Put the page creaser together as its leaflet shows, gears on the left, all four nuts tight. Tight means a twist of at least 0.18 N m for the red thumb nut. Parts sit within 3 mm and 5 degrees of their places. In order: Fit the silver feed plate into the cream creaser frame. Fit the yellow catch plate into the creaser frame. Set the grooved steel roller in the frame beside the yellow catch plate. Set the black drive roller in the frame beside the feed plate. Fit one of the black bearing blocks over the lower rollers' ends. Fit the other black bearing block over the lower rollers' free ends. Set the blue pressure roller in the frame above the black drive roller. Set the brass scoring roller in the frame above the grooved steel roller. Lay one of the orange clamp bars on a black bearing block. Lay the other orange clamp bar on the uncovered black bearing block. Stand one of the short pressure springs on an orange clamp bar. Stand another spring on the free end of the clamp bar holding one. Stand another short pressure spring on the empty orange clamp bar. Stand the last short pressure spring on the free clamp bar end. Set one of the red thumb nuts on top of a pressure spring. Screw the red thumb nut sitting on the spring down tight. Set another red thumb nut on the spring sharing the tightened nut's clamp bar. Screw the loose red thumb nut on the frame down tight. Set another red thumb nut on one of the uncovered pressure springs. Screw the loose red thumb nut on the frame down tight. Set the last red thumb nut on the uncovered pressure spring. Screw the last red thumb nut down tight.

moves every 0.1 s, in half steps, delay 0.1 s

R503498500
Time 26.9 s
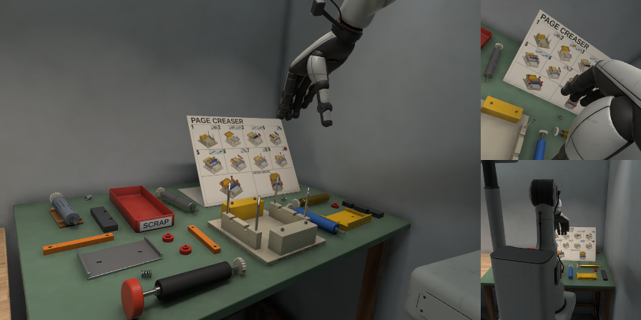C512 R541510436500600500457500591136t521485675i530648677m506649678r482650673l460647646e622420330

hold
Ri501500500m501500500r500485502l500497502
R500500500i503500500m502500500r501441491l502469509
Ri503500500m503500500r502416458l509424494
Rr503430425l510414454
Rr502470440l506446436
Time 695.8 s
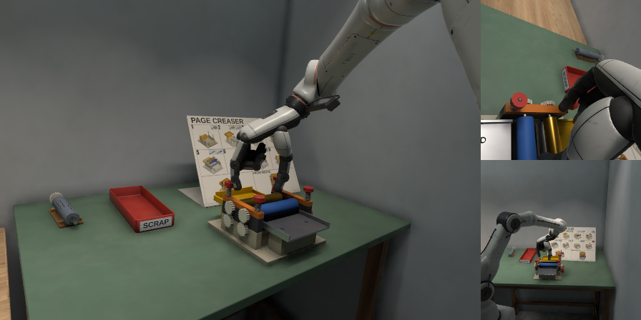C512 R515552425500600501400500491049t521516676i522612678m509562605r486557594l470556584e552461333

R469498517i498508499
R478498528i497511499
R492498539i496512499
R509500537i496503500
R525500527i498499500
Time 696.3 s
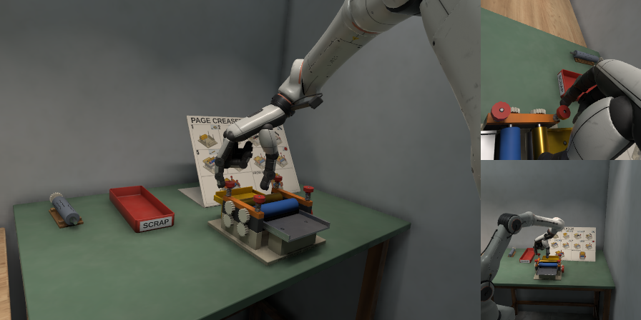C512 R509552429500600500401500490055t521516676i522623677m509562605r486557594l470556584e549464337

R533498516i499496500
R538496499i500494500
R538498487i501492501
R529498469i503491501
R512500456i504493501
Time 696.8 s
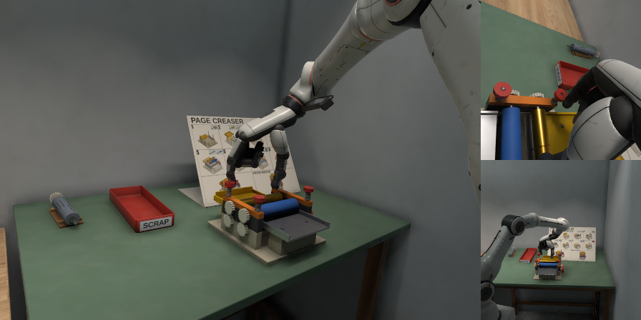C512 R517552432500600500400500491054t521516676i518621677m509562605r486557594l470556584e552466339

R487498462i502497500
R470498474i501500500
R463500489i500502500
R463500499i499507500
R469498514i498510500
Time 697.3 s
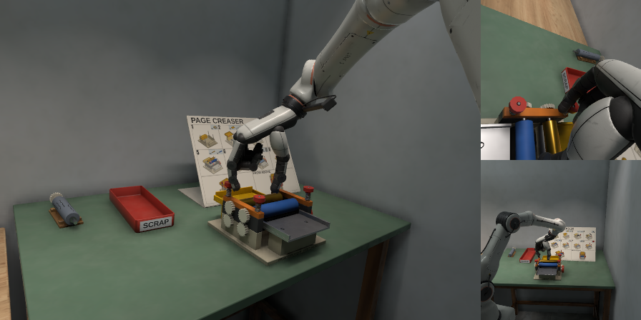C512 R514553425500600500400500491048t521516676i522610678m509562605r486557594l470556584e551461333

R478498528i497512500
R492498539i496512500
R509500537i496502499
R525498527i498498500
R533498516i499496500
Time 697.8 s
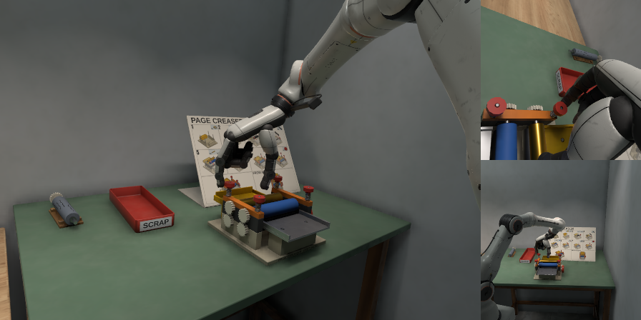C512 R509553430500600500401500490055t521516676i521624678m509562605r486557594l470556584e550466339

R539498502i500494500
R538498487i501492500
R527498468i503491501
R512498456i504494501
R488498460
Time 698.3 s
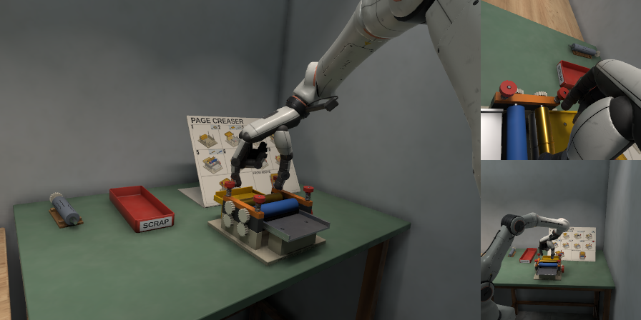C512 R518553430500600500400500491052t521516676i519617678m509562605r486557594l470556584e553464337

R471498472i501500500
R463500489i500501500
R462498501i499506500
R469498517i498508500
R478498528i497510500
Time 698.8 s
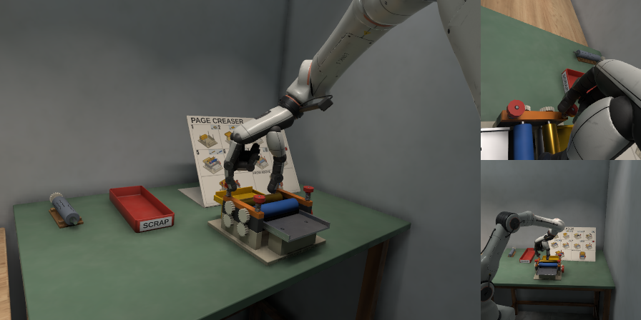C512 R512553424500600500400500490049t521516676i523610678m509562605r486557594l470556584e551461333

R495498539i496508499
R510500536i497501499
R525498527i498498500
R533498516i499495500
R540498501i500493501
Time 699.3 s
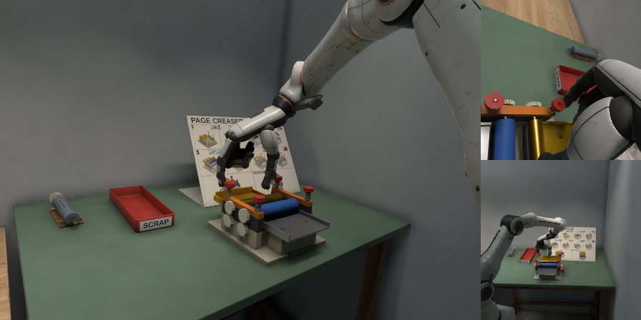C512 R511553432500600499400500490056t521516676i519624677m509562605r486557594l470556584e550467340

R539498485i502492501
R529498469i503491501
R510500457i503495500
R487498462i501499500
R471498472i500502500
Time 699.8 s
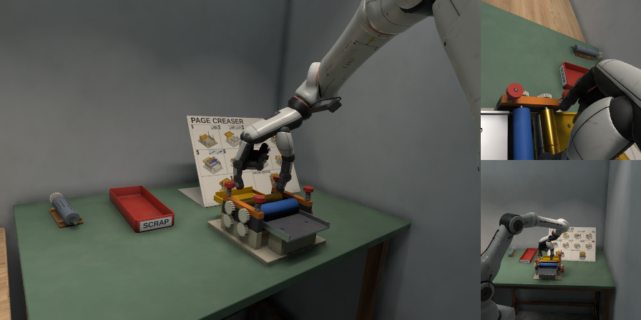C512 R518553428500600500400500491051t521516676i521615678m509562605r486557594l470556584e553463335

R464500487i500503500
R462498501
R459498516i499508500
R460498525i498510500
R468496521i496508499
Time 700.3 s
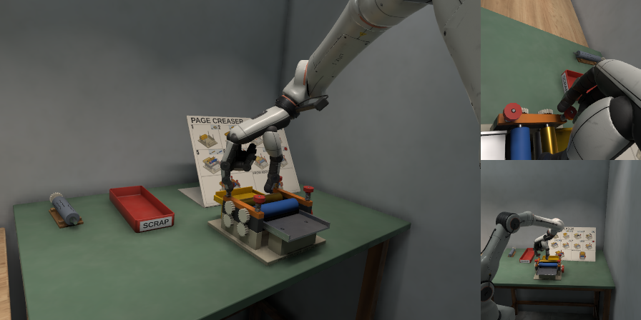C512 R509553425500600499401500490050t521516676i524613678m509562605r486557594l470556584e550462334

R478494506i499502499
R490492497i500498500
R497494498
hold
Ri500499500
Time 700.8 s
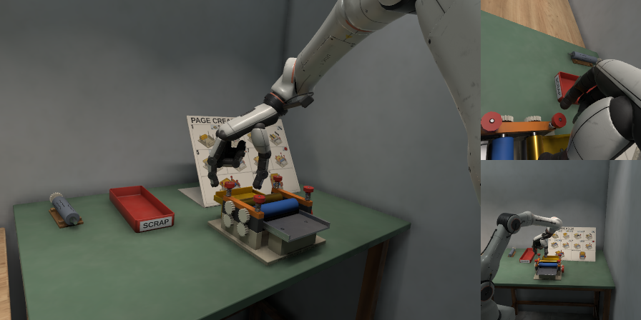C512 R504552428500600500400500491053t521516676i521619678m509562605r486557594l470556584e548463336

hold
hold
R516502522
R531504542
R545504540
R552500521
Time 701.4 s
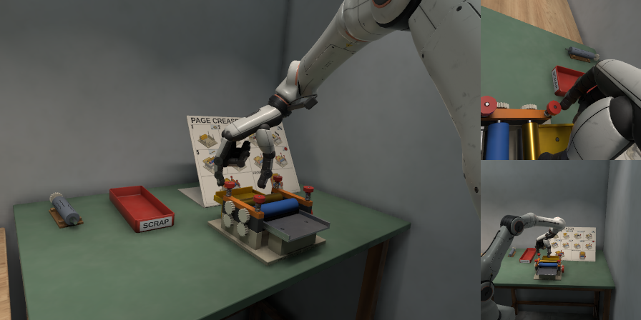C512 R508553434500600500400500491052t521516676i521618678m509562605r486557594l470556584e549467340

R552498495
R543498470
R523498457
R504498452
R484498459
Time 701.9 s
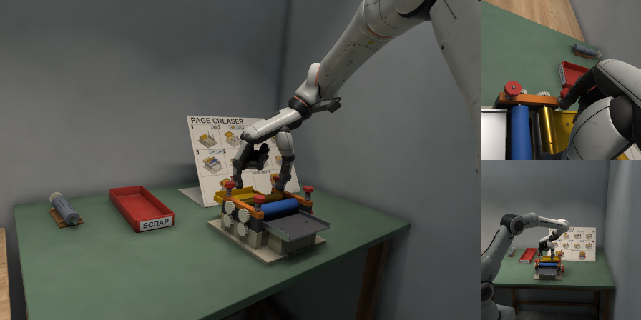C512 R519553429500600500400500491052t521516676i521617678m509562605r486557594l470556584e553464338

R468498473
R461498488
R463498502
R469498517i499507500
R478498528i498508500
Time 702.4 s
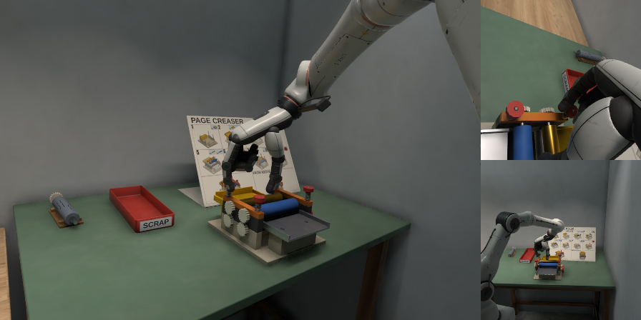C512 R511553424501600500400500490049t521516676i524611678m509562605r486557594l470556584e551461333

R493498538i496507500
R509498537
R525498527i498497500
R535498514i499495500
R540498501i500493500
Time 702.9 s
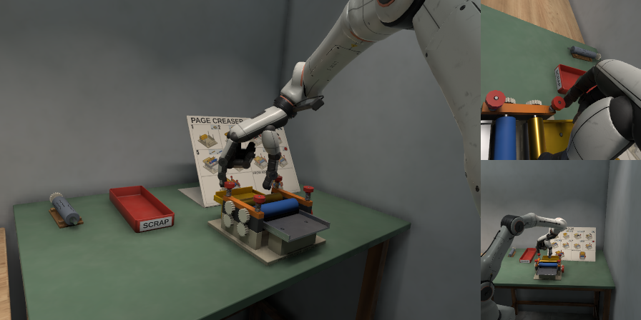C512 R511553432500600500400500490056t521516676i519625678m509562605r486557594l470556584e550466340

R541498489i502490501
R532498469i504489501
R510500457
R487498462i501500500
R471498475i500502500
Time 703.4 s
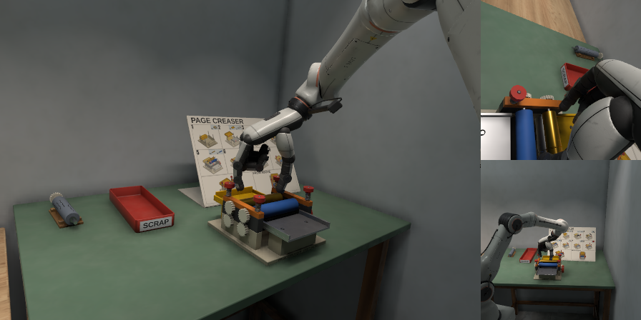C512 R518553426500600500400500491051t521516676i521614678m509562605r486557594l470556584e553462335

R463498489
R462498501i500507500
R461498515i499509500
R463500525t500503501i498501495
R471504521t501506496i498493490
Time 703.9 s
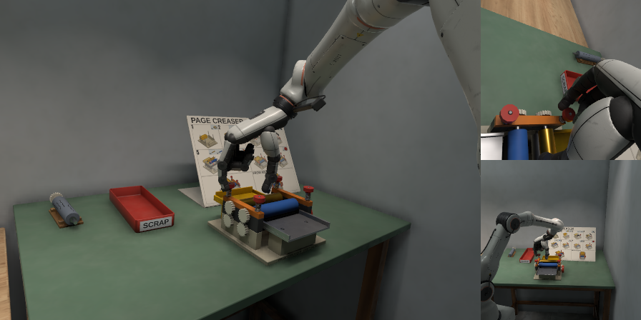C512 R508553426500600500401500490052t521516676i523617678m509562605r486557594l470556584e550462334

R479508507t501511488i500501501
R486506499t501511482i500506505
R487506497t500505489
R487506497t501503490
R490506497t501508494
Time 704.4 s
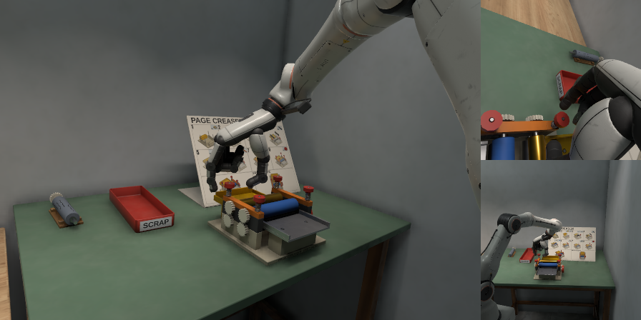C512 R503556428500600500400500491039t523529660i521618678m509562605r486557594l470556584e547464337

R491504498t502513494i501491500m500500499r500500499l501500499
R491502498t500500498i500498500m499500500r500499500l501500500
R493502499t500497500i500494494r499500500
R496502499i500492484m500500501r500500501l500500501
R498500499i502488479
